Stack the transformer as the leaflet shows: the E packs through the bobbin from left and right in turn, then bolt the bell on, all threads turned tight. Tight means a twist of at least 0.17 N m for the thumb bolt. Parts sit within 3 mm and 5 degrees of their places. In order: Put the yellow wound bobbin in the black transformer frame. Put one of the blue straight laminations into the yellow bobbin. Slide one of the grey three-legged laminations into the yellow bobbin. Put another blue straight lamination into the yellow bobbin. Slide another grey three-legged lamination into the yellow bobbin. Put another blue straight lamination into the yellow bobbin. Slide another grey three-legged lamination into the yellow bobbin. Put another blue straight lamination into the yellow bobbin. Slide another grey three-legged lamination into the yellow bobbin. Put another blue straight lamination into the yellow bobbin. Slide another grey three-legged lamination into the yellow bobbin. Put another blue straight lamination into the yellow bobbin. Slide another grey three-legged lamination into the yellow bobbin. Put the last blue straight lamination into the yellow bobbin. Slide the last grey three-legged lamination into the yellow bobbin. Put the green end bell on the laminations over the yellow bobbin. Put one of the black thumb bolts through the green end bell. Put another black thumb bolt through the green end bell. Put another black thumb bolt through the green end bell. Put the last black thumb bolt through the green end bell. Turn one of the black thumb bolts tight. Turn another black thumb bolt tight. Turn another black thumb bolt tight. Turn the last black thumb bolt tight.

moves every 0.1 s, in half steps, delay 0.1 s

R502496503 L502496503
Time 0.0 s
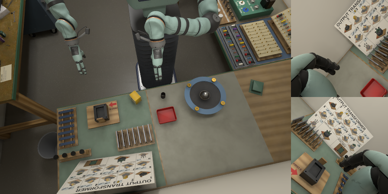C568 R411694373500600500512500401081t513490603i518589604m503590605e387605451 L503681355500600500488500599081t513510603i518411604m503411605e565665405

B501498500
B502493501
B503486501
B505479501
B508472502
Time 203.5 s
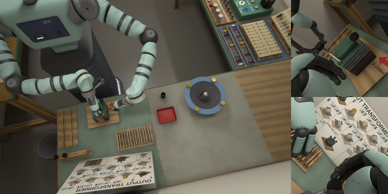C568 R427726322500600500520500402017t513524604i521552605m506555605e347672337 L454734327500600500598500520030t513482604i520440605m505439605e494678399

hold
hold
R498498501502500499500
R498500501504500500500
R499504498506500501500
R501506497504500502500
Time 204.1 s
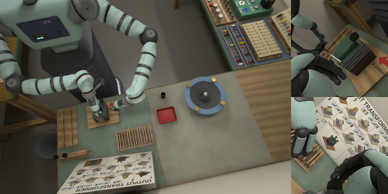C568 R427726322500600502520502402017t513524604i521552605m506555605e348673337 L455734327500600500598500520030t513482604i520440605m505439605e494678399

R500506500503500501500t502519493i498492497
R498508501
R497508502
R497508502
R497508502
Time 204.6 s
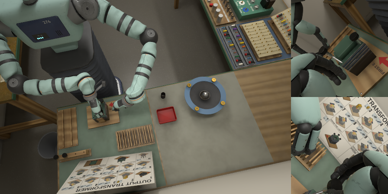C568 R427730321499600504520504402016t513524604i520552605m506555605e348674338 L455734327500600500598500520030t513482604i520440605m505439605e494678399

R497508502
R497508502
R497508502
R498506501
R498506501
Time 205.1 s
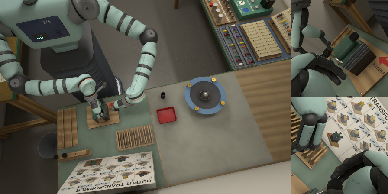C568 R427733322499600504520504402016t513524604i520552605m506555605e348676339 L455734327500600500598500520030t513482604i520440605m505439605e494678399

R497508502
R497508502
R497508502
R497508502
R497508502500500500500e508496502
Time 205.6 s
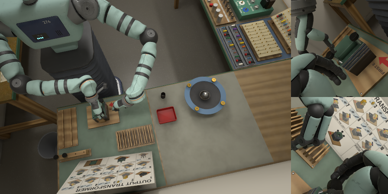C568 R427736322499600504520504402016t513524604i520552605m506555605e349677340 L455734327500600500598500520030t513482604i520440605m505439605e494678399

R497508502e507492500
R497506502e506496501
R499506503e507496503
R498506501e508494502
R497502502e506494501
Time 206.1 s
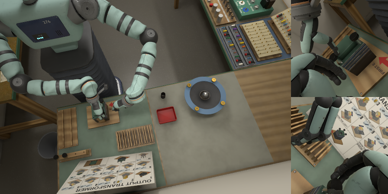C568 R427739322499600504520504402016t513524604i520552605m506555605e350676340 L455734327500600500598500520030t513482604i520440605m505439605e494678399

R497500502
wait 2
Rt501511497i499495499m499494498
Rt500502500i500499500m500499500
Rt500499500i500501500m500501500
Rt500499500i500501500m501502500
R497494502t500499500i500502500m500502500
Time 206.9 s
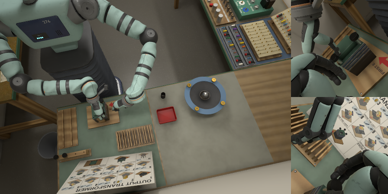C568 R427740322499600504520504402019t513522604i520553605m505556605e350675340 L455734327500600500598500520030t513482604i520440605m505439605e494678399

R497488502t500498500i500503500m500503500e504486495
R497476502t500494500i500508500m500505500e505478492
R496468500t500495500
R485472491t500497500
R472480478
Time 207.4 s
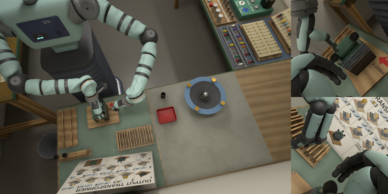C568 R427736322499600504520504402028t513519604i520559605m506560605e350672338 L455734327500600500598500520030t513482604i520440605m505439605e494678399

R449488461
R430492445497500499500
R420494435
R416496432
R419496433e429488479
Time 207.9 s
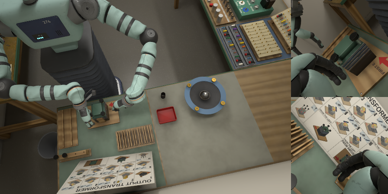C568 R412733309499600503520503402033t513517604i520562605m506562605e335670330 L454734327500600500598500520030t513482604i520440605m505439605e494678399

R423498431e437486483
R425502427
R428506425497500499500
R433508422
R437512419
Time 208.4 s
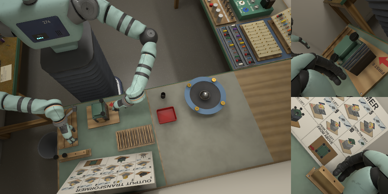C568 R391734289500600502520502402033t513517604i520562605m506562605e316668326 L455734327500600500598500520030t513482604i520440605m505439605e494678399

R441516426
R450518437497500499500
R461520454
R472524468497502499500
R485526484
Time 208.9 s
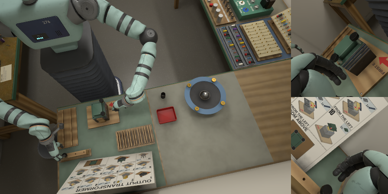C568 R378739270500600502521502402033t513517604i520562605m506562605e310670327 L454734327500600500598500520030t513482604i520440605m505439605e494678399

R492526495497500499500
R498520501
R498510501
hold
R498498504
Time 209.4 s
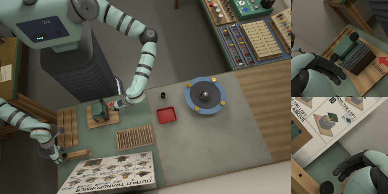C568 R375746267500600500520500402033t513517604i520562605m506562605e312674328 L455734327500600500598500520030t513482604i520440605m505439605e494678399

Re503494498
hold
hold
R498502501
R497510502
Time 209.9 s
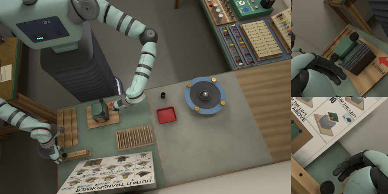C568 R375746267500600500520500402033t513517604i520562605m506562605e312673328 L454734327500600500598500520030t513482604i520440605m505439605e494678399

R498516504
R499518503t500503500i500497500m500497500
R499512503t500505500i500495500m500495500
R497504502m500495500
Rt500504500i500495500m500495500
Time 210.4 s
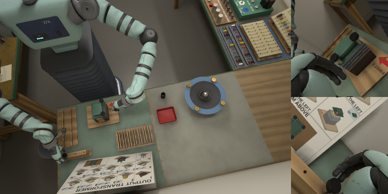C568 R375751267500600500520500402028t513519604i520560605m506559605e314676329 L455734327500600500598500520030t513482604i520440605m505439605e494678399

Rt500503500i500495500m500495500
Rt500503500i500495500m500495500
Rt500499500i500495500m499500500
Rt500505499i499498499m500498499
Rt501513497i499495498m500494497
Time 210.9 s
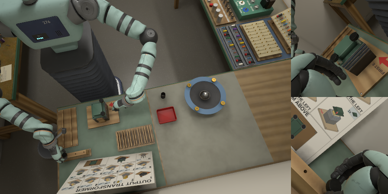C568 R375751267500600500520500402020t513521605i521554606m506555606e314676329 L455734327500600500598500520030t513482604i520440605m505439605e494678399

R498492504t501516496i498495498m500493497
R497484502t501514496i499494498
R497470502t501514496i499493498m499492497
R497456502
R499444503
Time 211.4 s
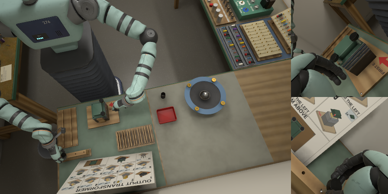C568 R375748267500600500520500402018t513524604i520553605m505555605e313675328 L455734327500600500598500520030t513482604i520440605m505439605e494678399

R500438504
R508450516
R519464530e506480494
R537472550e514482496
R551472569
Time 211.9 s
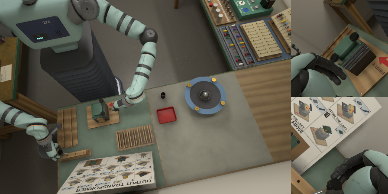C568 R378735270500600500520500402017t513523604i520553605m505554605e309668326 L454734327500600500598500520030t513482604i520440605m505439605e494678399

R558474577
R559472578t501516495m500491497
R558470577t500514496m500492497 L498496501
R558472577
R556474576e547488503
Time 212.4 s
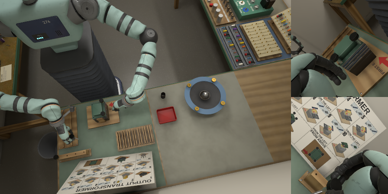C568 R394728290500600500520500402017t513524604i520553605m505554605e317665326 L455734327500600500598500520030t513482604i520440605m505439605e494678399

R550478575e548488505
R543486572e545496507
R534494568e541502509
R524502560e534504509
R516508551
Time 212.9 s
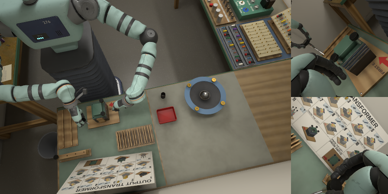C568 R407724308500600500520500402017t513523604i520553605m505554605e330663327 L455734327500600500598500520030t513482604i520440605m505439605e494678399

R509508537
R503502524
R500500512
R499498506
hold
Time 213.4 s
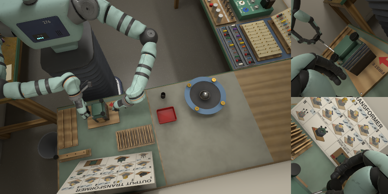C568 R411726319500600500520500402017t513523604i520553605m505554605e334665329 L455734327500600500598500520030t513482604i520440605m505439605e494678399

hold
hold
R497500499503500501500
R500502500505500504500
R500504500
R500506500501500502500
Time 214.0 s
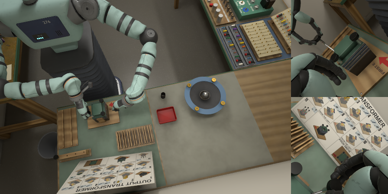C568 R411727319498600502520503402017t513523604i520553605m505554605e335665329 L455734327500600500598500520030t513482604i520440605m505439605e494678399

R498508501503500501500
R498508501
R498508501
R497508502
R498508504
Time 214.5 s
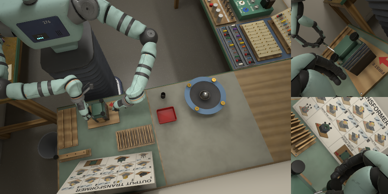C568 R412730318498600504520504402017t513523604i520553605m505554605e335667330 L455734327500600500598500520030t513482604i520440605m505439605e494678399

R498508504
R497508502
R497508502
R498506501
R498506501
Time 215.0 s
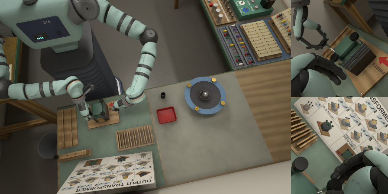C568 R412733319498600504520504402017t513523604i520553605m505554605e336669330 L455734327500600500598500520030t513482604i520440605m505439605e494678399

R497508502
R497508502
R498508501
R498508501
R497508502
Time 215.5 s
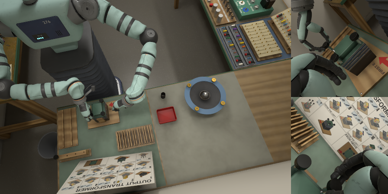C568 R412736319498600504520504402017t513523604i520553605m505554605e336670331 L455734327500600500598500520030t513482604i520440605m505439605e494678399

R498508504
R498506504
R498506501
R498506501
hold
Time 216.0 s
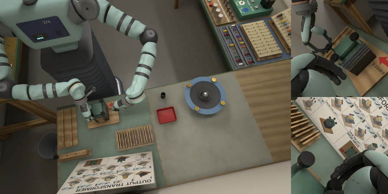C568 R412739319498600504520504402017t513523604i520553605m505554605e336672332 L455734327500600500598500520030t513482604i520440605m505439605e494678399

R497498502
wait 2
Rt501508498i499497499m500495498
Rt500501500i500499500m500499500
Rt500499500i500501500m500501500
Rt500498500i500502500m500502500
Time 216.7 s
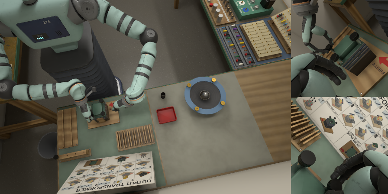C568 R412739319498600503520504402018t513523604i520553605m505555605e336673332 L455734327500600500598500520030t513482604i520440605m505439605e494678399

R497494502t500498500i500502500m500502500
R498490501t500498500i500503500m500502500
R498478501t500495500i500508500m500506500
R496470500i500507500m500505500
R488474493
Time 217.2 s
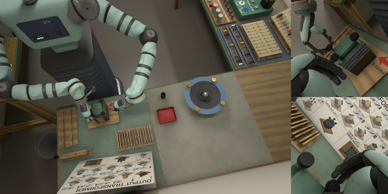C568 R412737319498600504520504402026t512520604i521557605m505559606e336672331 L455734327500600500598500520030t513482604i520440605m505439605e494678399

R478482481
R460492459i499500500
R442500439499500498500m500500499
R433504429497500499500e441492485
R431504425e443490489
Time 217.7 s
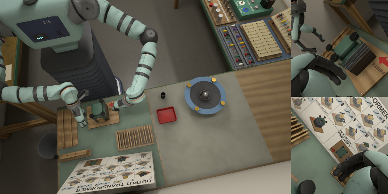C568 R404734310498600503520504402033t512516604i520562605m505563606e327669328 L455734327500600500598500520030t513482604i520440605m505439605e494678399

R431502425e441492493
R431504425499500498500e445496495
R431504425e448496497
R428504425e455496500
R428504425497500499500
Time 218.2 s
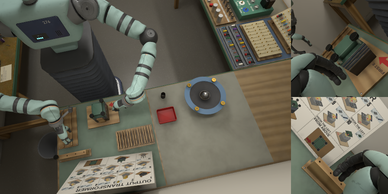C568 R386736290498600502520503402033t512516604i520562605m505563605e311667326 L455734327500600500598500520030t513482604i520440605m505439605e494678399

R431504425
R438506433
R446510445499502498500
R460516459
R473520472497500499500
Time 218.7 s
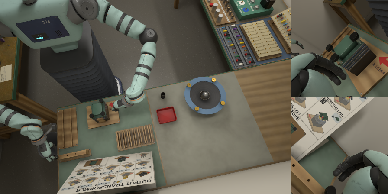C568 R367739269499600502520502402033t512516604i520562605m505563605e302667327 L454734327500600500598500520030t513482604i520440605m505439605e494678399

R484522486
R493524497497500499500
R498518501
R498510501
R498504504
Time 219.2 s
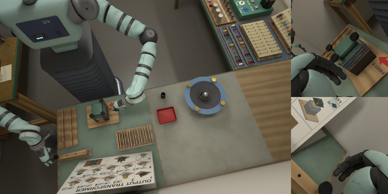C568 R363745264500600500520500402033t512516604i520562605m505563605e303672328 L454734327500600500598500520030t513482604i520440605m505439605e494678399

hold
hold
hold
R499502503
R499510503
R498516504
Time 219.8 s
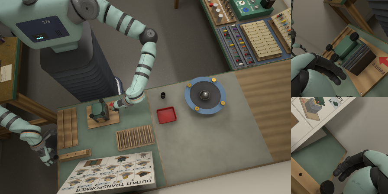C568 R363747264500600500520500402033t512516604i520562605m505563605e304672328 L454734327500600500598500520030t513482604i520440605m505439605e494678399

R498518504t500503500i500498500m500498500
R498512504t500505500i500495500m500496500
hold
R498498501t500505500i500495500m500496500
Rt500504500i500495500m500496500
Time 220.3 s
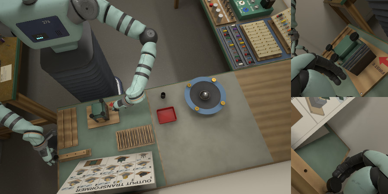C568 R363751265500600500520500402027t512519604i520559605m505560605e305675329 L454734327500600500598500520030t513482604i520440605m505439605e494678399

Rt500504500i500495500m500496500
Rt500499500i500501500m500496500
Rt500501500i500499500m500500501
Rt501509498i499495499m500498499
R497490502t502517495i499491498m500495498
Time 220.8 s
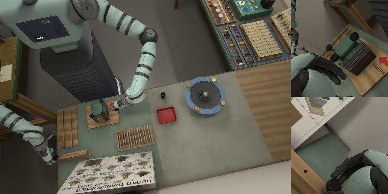C568 R363751265500600500520500402022t512521605i520555606m505556605e305675329 L455734327500600500598500520030t513482604i520440605m505439605e494678399

R497482502t502515495m500494497e497486495
R498466504t501515495i499491497m500493497e493476493
R498450504t501514496
R499440503500498500500t501515496
R501440509502494499500m500493498
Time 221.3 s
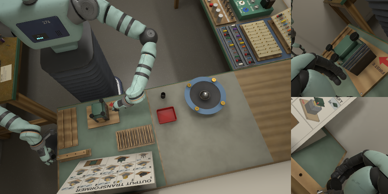C568 R363744265500600500520500402018t512524604i520554605m505555605e302670328 L455734327500600500598500520030t513482604i520440605m505439605e494678399

R510454527502484499500t502517495m500492498
R523470547500472500500t503519494i498490497m500491497
R534478568500466500500t503520493
R543478582500466500500e486482500
R547478589500466500500
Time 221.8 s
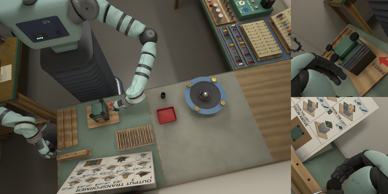C568 R368733274500600500538500408017t512524604i520554605m506555605e296664327 L454734327500600500598500520030t513482604i520440605m505439605e494678399

R546478591502464499500m499490496
R546478591502464499500
R546478591502466499500
R548478590502466499500
R548478590501464502500
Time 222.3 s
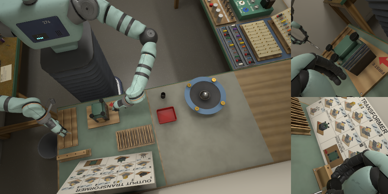C568 R381728296500600499564499423017t513525604i520554605m505555605e296661327 L455734327500600500598500520030t513482604i520440605m505439605e494678399

R547478589501464502500e529488493
R547482589502464499500e532490494
R544484584502464499500e535492495
R542490577500466500500e537496495
R539494568500466500500
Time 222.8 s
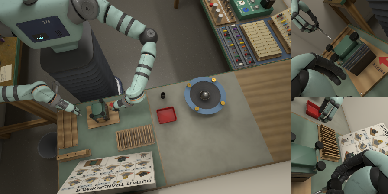C568 R396723323500600500588500452017t513525604i520554605m505555605e304658325 L455734327500600500598500520030t513482604i520440605m505439605e494678399

R534498561502466499500
R527504547502466499500
R520506532500464500500
R513508520500464500500
R505508508502468499500
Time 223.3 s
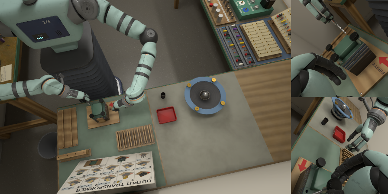C568 R405724337500600499599500484017t513525604i520554605m505555605e313658325 L455734327500600500598500520030t513482604i520440605m505439605e494678399

R502504503502478499500
R501502502500488500500
hold
hold
R497498502499500498500
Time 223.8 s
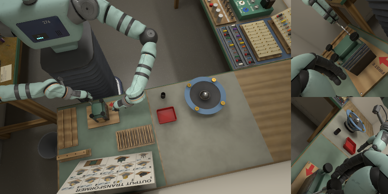C568 R407726338500600500600500502017t513525604i520554605m505555605e316656324 L455734327500600500598500520030t513482604i520440605m505439605e494678399

hold
hold
hold
R498500501
R498502504
R498504504498498501500
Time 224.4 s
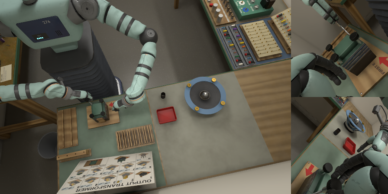C568 R407726338500600500600500502017t513525604i520554605m505555605e316657325 L455734327500600500598500520030t513482604i520440605m505439605e494678399

R498506504
R498508504
R498508504
R498508501
R498508501
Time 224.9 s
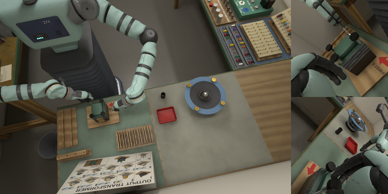C568 R407729339500600499600500503017t513525604i520554605m505555605e316659325 L455734327500600500598500520030t513482604i520440605m505439605e494678399

R497508502
R497508502
R497508502
R497508502
R498508501
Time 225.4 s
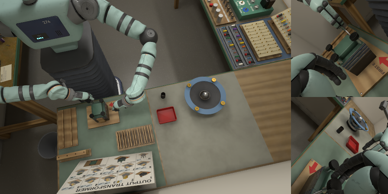C568 R407732338500600499600500503017t513525604i520554605m505555605e316661325 L455734327500600500598500520030t513482604i520440605m505439605e494678399

R498508501t502519494
R497508502
R497508502
R497508502
R498508501
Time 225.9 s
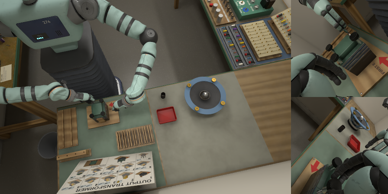C568 R407735338500600499600500503017t513524604i520554605m505555605e317663326 L455734327500600500598500520030t513482604i520440605m505439605e494678399

R499508503
R498508504
R497508502
R497508502
R498504501
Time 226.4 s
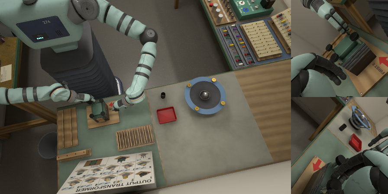C568 R407738338500600499600500503017t513524604i520554605m505555605e317666326 L455734327500600500598500520030t513482604i520440605m505439605e494678399

R498500501
hold
hold
Rt501511497i499494498m500494497 L483496499
Rt500501500i500499500m500499500 L463496495
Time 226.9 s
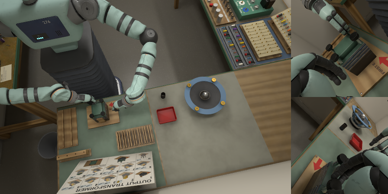C568 R407739338500600499600500503017t512524604i520554605m505555605e317667326 L455734327500600500598500520030t513482604i520440605m505439605e494678399

Rt500499500i500501500m500501500 L439496489
Rt500499500i500502500m500502500 L417496484
R497498502500492500500t500499500i500502500m500502500 L409498484500502500500
R497498499502482499500t500498500i500503500m500503500 L415500485
R497498499502478499500t501495500i500505500m500505500 L434506490
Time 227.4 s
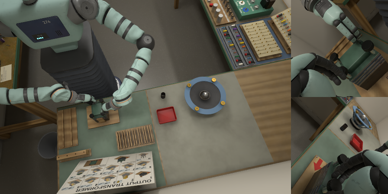C568 R407739338500600499600500506022t512522605i520556606m505557605e317666326 L437734324500600500598500520030t513482604i520440605m505439605e489681391

R500496500500478500500m500503500e515478498 L455512493
Rt500497500m500501500 L476516496
R499496503500496500500 L491518501
R498498504 L497514502
L499506503
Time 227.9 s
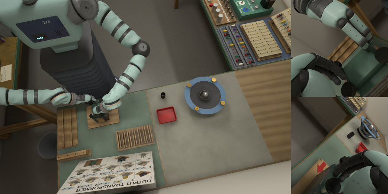C568 R407739338500600500598500520031t513518605i520561606m505561605e320662326 L427738321500600500598500519030t513482604i520440605m505439605e484685387

L497502502
hold
hold
L499496503
R500498500t500501500i500499500m500499500 L503496501t500499500i500501500m500501500
